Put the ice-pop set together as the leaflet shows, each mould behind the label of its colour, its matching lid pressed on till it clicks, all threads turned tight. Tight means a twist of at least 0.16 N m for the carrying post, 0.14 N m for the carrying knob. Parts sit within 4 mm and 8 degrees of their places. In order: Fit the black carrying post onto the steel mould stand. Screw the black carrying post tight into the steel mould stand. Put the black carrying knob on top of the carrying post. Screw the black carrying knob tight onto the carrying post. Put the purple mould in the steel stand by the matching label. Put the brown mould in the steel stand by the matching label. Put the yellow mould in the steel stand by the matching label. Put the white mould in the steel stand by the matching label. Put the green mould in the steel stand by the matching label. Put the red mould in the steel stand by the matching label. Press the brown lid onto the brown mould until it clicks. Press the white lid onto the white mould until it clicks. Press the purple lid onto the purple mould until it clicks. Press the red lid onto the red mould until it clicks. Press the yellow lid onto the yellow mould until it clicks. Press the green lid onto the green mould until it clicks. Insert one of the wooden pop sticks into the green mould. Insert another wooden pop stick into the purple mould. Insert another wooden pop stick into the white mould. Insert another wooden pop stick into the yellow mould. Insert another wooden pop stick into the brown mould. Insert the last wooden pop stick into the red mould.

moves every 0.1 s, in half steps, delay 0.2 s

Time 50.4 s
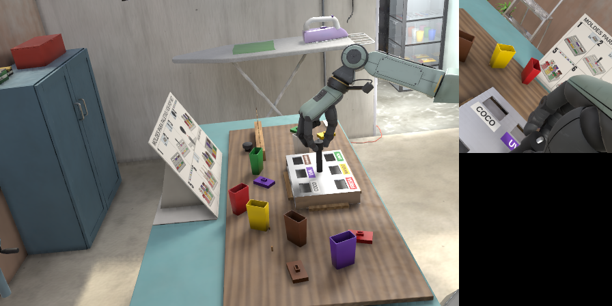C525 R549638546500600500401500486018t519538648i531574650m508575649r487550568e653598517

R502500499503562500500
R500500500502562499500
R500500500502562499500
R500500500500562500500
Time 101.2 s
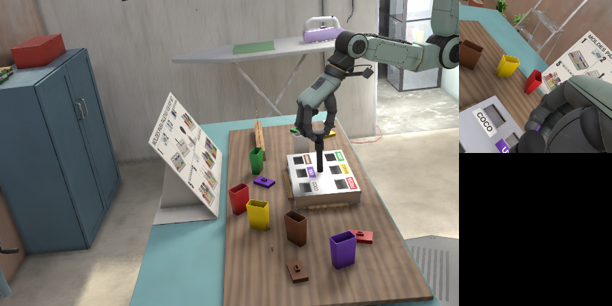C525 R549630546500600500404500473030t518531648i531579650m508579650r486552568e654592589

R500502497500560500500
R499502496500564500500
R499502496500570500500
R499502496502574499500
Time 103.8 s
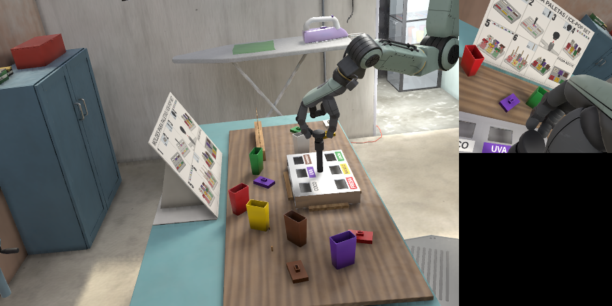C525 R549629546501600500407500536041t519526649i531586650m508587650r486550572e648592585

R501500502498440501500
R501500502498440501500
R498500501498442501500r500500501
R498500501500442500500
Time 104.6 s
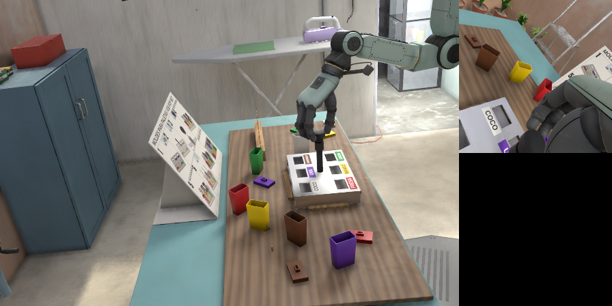C525 R549629546500600501415500447041t519526649i530586650m508586650r486548580e653592589

R498500501500432500500
R498500501499428498500
R498500501500422497500
R498500501500416497500
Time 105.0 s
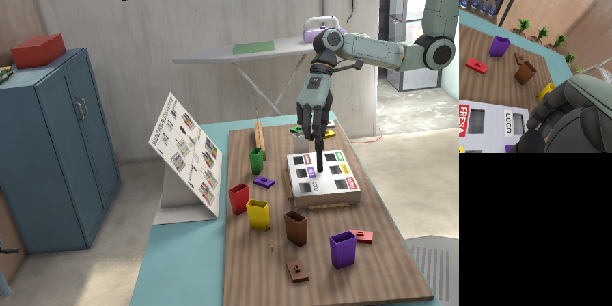C525 R549629546499600500450500413041t520526649i530586650m508586650r486548580e643592588

R500500500500410497500
R499500498500410497500
R499498498500440497500
R500498500502478499500
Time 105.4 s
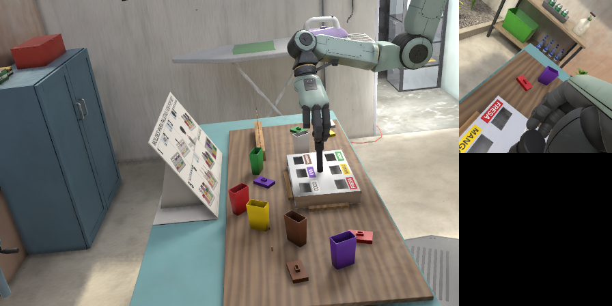C525 R549629547499600500511500401041t520526649i530586650m508586650r486548580e625588586

hold
R501500502502500499500
R500500500
Rt500501500i500498500m500498500
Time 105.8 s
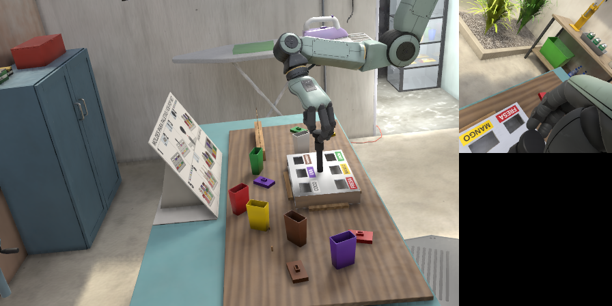C525 R549629546499600500537500407041t520526649i530586650m508586650r486548580e617585585

Rt500505500i500494500m500494500
Ri500494500
R501500502t500504500i500494500m500494500
R501502502500502500500t499500500i500498499m500499499
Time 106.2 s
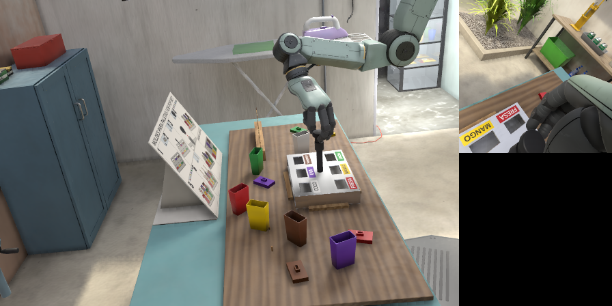C525 R549629546500600500537500407037t520528649i530583650m508584650r486548580e617585584

R501502502500510500500t500505499i500496499m500497499r500500499
R500502503500520500500t501512497i499494498m500495497r500500496
R501500502500550500500t502515496i499492498m500492497
R501500502500580500500r500500496
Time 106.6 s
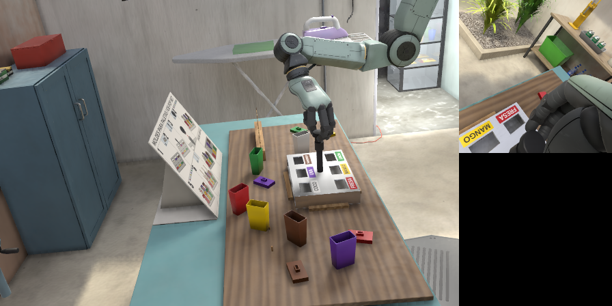C525 R549629546500600500534500406032t519530649i531581650m508581650r486548580e618585585

R501500502500588500500t502514497i499491498r500500497
R503500500501586502500r500500497
R502500499501582502500m499492498r500501497
R501500502500574503500t503514497r500501497
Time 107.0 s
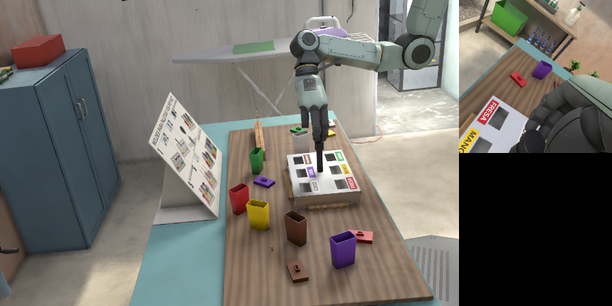C525 R549629546501600500484500401030t519532648i531580650m508581650r486548574e631590587

R501500502500570503500
R503500500501566502500r500501497
R502500499501560502500
R502500499501558502500
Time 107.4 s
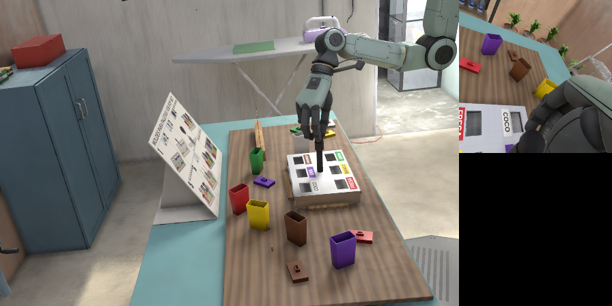C525 R549629546501600500433500426030t520532648i531580650m508580650r486549571e647592588

R502500499501558502500r500502498
R500500500501558502500
R500500500500558500500
R502500499500560500500
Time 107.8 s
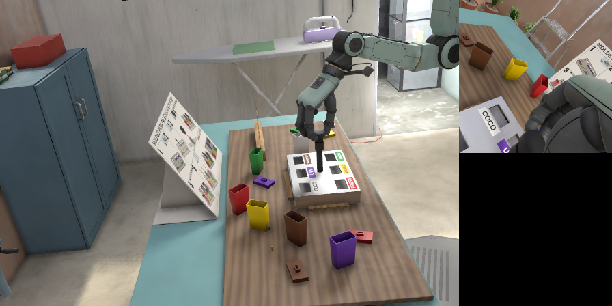C525 R549629546500600500407500463030t520532648i531580650m508580650r486551568e654592589

R502500499501560502500
R500500500503562500500
R500500500502564499500
R499500498500568500500
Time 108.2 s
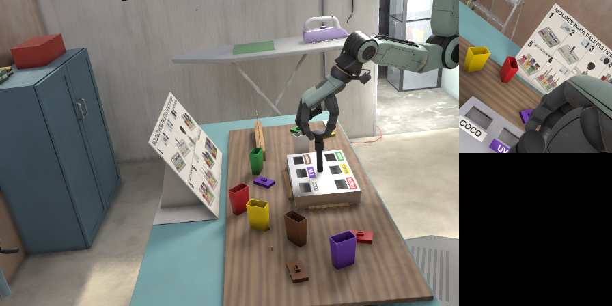C525 R549629546500600500400500508029t520531648i531580650m508580650r486552567e653592589

R499500498500574500500
R499500498502578499500
R499500498500584497500
R499500498500570497500
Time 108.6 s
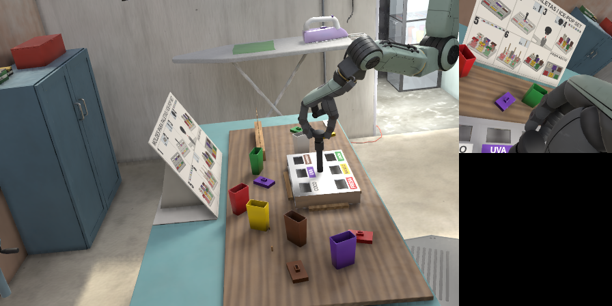C525 R549629546499600500418500557029t520531648i531580650m508579650r486552567e645592582

R499500498502536499500
hold
hold
Rt501512497i499493498m500495498
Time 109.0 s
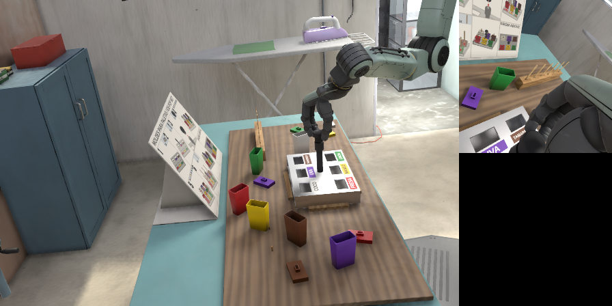C525 R549630546500600500453499588029t520531648i531580650m508579650r486552567e634589573

Rt500504499i499497499m500498499
Rt499500500i500501500m500501500
R500500500500498500500t500499500
R500500500500490500500i500501500m500501500
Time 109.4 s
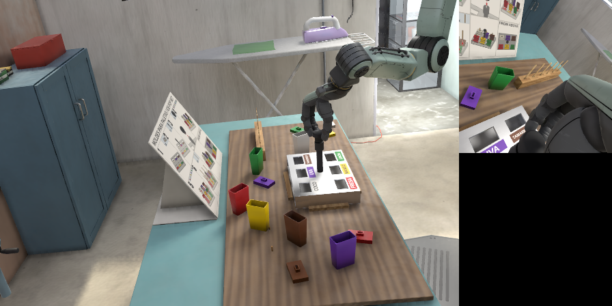C525 R549630546500600500453500588030t520531648i531580650m508580650r486552567e634589573

R500500500500476500500t500499500i500501500m500501500
R501500502499450498500t500498500i500503500m500503500
R501500502499426498500t500496500i500503500m500504500
R501500502498420501500t500497500i500503500m500504500r500500501
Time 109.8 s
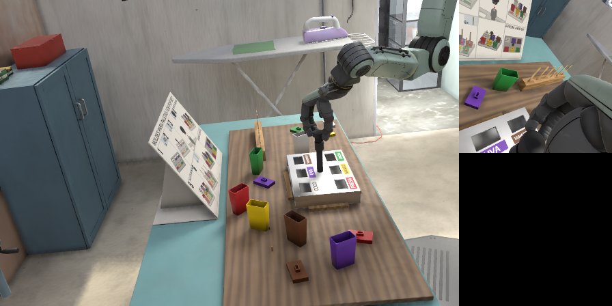C525 R549629546500600500448500585033t520529649i531582650m507581650r486552567e636589574

R502500503498422501500t500499500m500502500r500498505
R501500502498426501500r500499506
R500500500498434501500r500499506
R500500500498438501500m501500500r500499506
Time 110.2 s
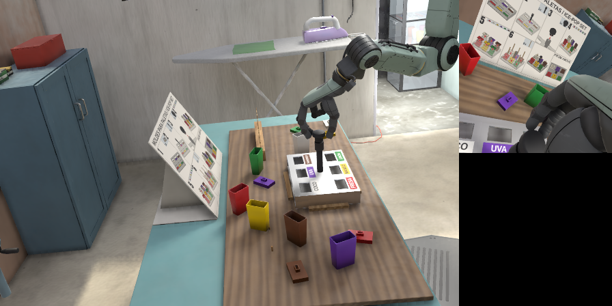C525 R549629546501600500409501541041t519526649i531586650m507586650r486551569e647592584

R501500502498440501500r500498505
R500500503498440501500r500498504
R500500503498442501500r500499503
R500500500498442501500
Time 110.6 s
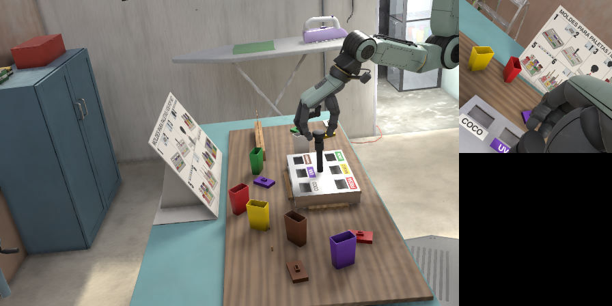C525 R549629546501600501400501493040t519526649i531586650m508586650r486549577e654592589

R500500500498442501500
R498500501499440498500
R498500501499440498500
R498500501499438498500
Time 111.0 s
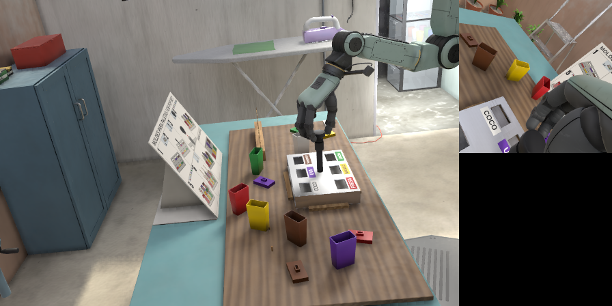C525 R549629546500600501413500450040t519526649i531586650m508586650r486548580e653592589

R498502501499434498500
R500500500500430500500
R500500500500424500500
R498500501500416497500
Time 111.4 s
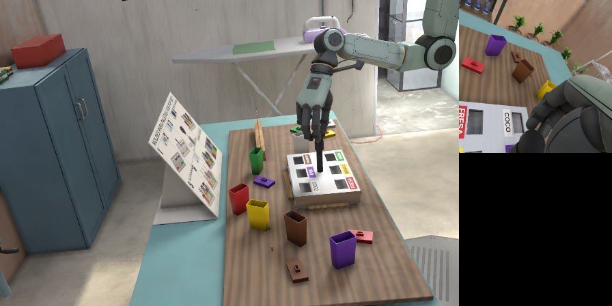C525 R549629546500600500447500415040t519526649i531586650m508586650r486548580e644592588

R498500501500412497500
R497500500500406497500
R499500498500430497500
R500498500500468497500
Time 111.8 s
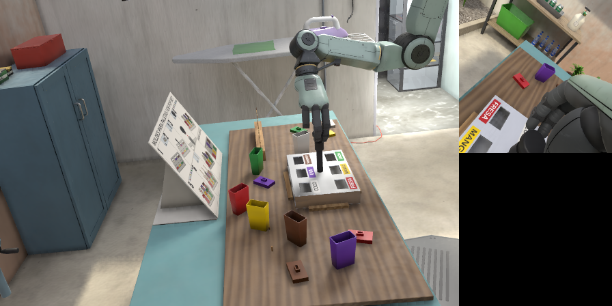C525 R549629547499600500506500400040t519526649i531586650m508586650r486548580e626588586

hold
R503498500502500499500
Ri500499500m500499500
Rt500504500i500495500m500496500
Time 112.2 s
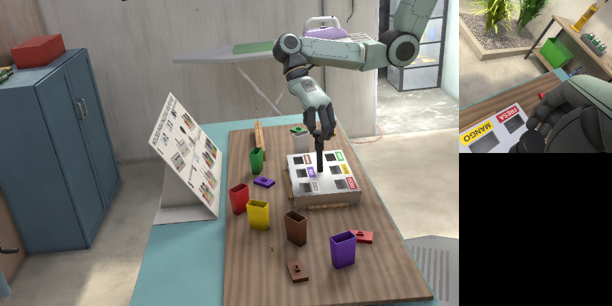C525 R549629546500600499538499407040t519526649i531586650m508586650r486548580e617585585

Rt500505500i500494500m500495500
R500502500i499494500m500495500
Rt500504500i499498500m500495500
R501500502501506502500t500503499i499497499m500498499r500500499
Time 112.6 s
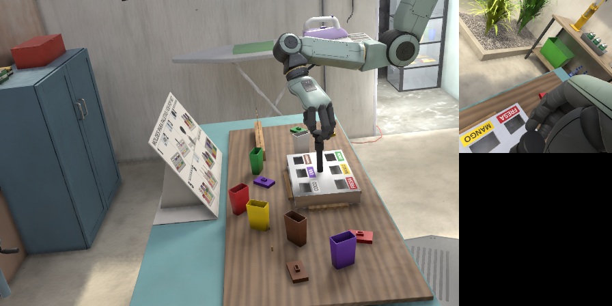C525 R549629546500600500537500407034t520529649i531582650m508583650r486548580e617585584

R498502501500516500500t501509498i499494498m499496498r500500497
R498502501500542500500t502515497i499492498m499493497r500500496
R501500502500572500500t502514497r500500496
R501500502501588502500t501514497i499491498m500493498r500500497
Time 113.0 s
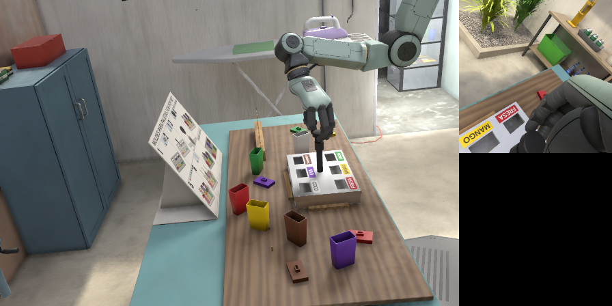C525 R549630546500600500532500405031t519531648i531580650m508581650r486548579e618585585

R501500502501588502500r500500497
R501500502501584502500r500501497
R500502500500576503500r500501497
R501500502500570503500r500501497
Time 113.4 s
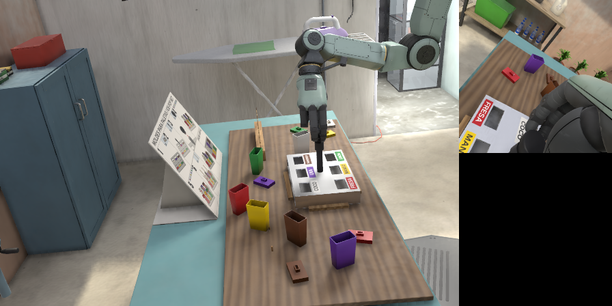C525 R549629546501600501473501404030t519532648i531580650m508581650r486548574e635590587

R501500502501566502500
R500502500501562502500r500501497
R501500502501560502500
R501500502501558502500
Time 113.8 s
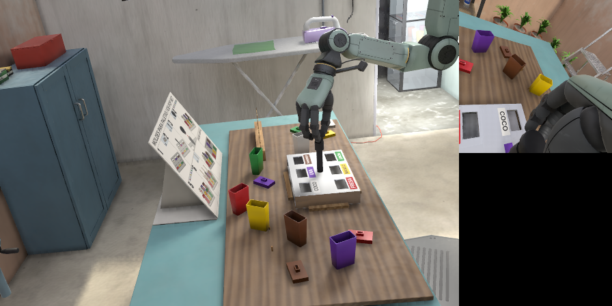C525 R549629546501600500427501432030t519532648i531580650m508581650r486550570e649592588

R500502500501558502500r500501499
R500500500500558500500
R501500502500558500500
R500500500501560502500
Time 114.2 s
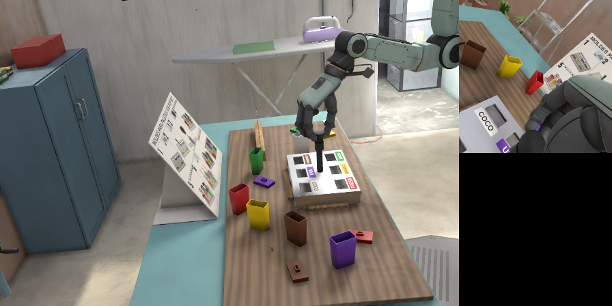C525 R549630546500600500404500471030t520532649i531580650m508581650r486551568e655592589

R500500500503562500500
R500500500502562499500
R500500500500568500500
R500500500500574500500
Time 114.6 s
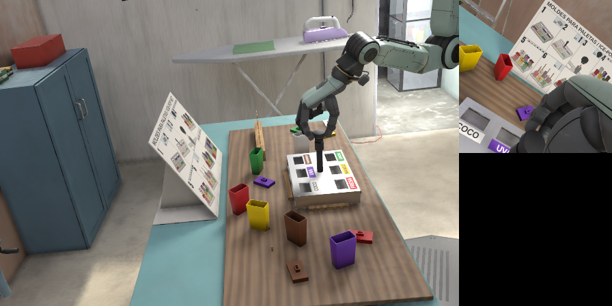C525 R549630546500600500401500516030t520532649i531580650m508581650r486551567e652592588

R500500500502578499500
R500500500502582499500
R500500500502576499500
R500500500502546499500
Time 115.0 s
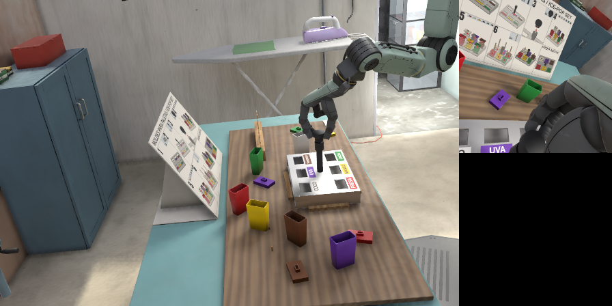C525 R549630546500600500424500566030t520532649i531580650m508580650r486551567e642591580

hold
hold
Rt500513497i499492498
R501500502500500500500t500506499i499496499m500497499
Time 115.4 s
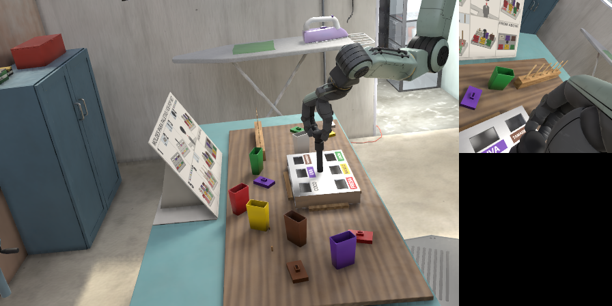C525 R549630546500600501453499588029t519532649i531580650m508580650r486551567e634589573

Rt499500500i499500500m500501500
Ri500501500
R501500502500498500500t500499500i500501500m500501500
R500500500500490500500i500501500m500501500
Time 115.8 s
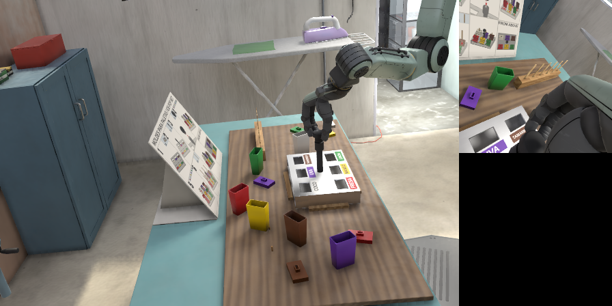C525 R549630546500600501453499588032t519530649i531581650m508581650r486551567e634589573

R500500500499476498500t500499500i500501500m500502500
R500500500499450498500t500496500i500504500m500504500
R501500502500424500500
R501500502498418501500t500498500r500499503
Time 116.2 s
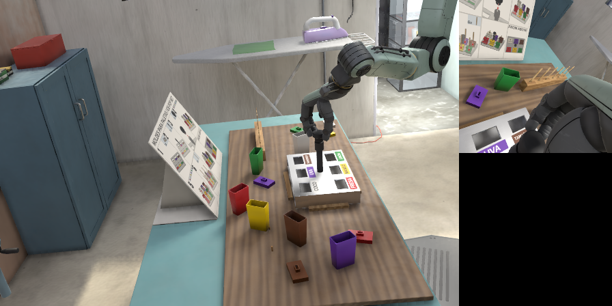C525 R549630546501600500442500581035t520529649i531583650m508583650r486551567e636589574

R501500502498422501500r500497507
R501500502498426501500r500497508
R500500500498432501500r500499507
R500498500498438501500r500500505
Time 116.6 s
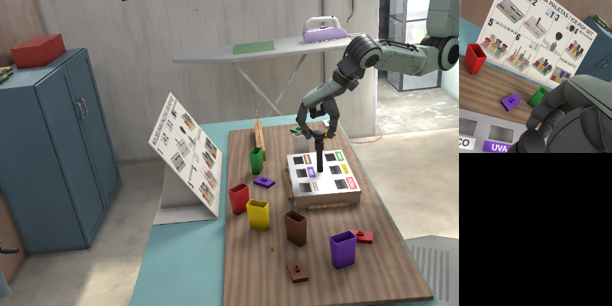C525 R549630546501600501406501534041t520526649i531586650m508586650r486549573e647592584

R498498501497440502500
R498500501497440502500r500500502
R500500500498442501500
R500500500500442500500
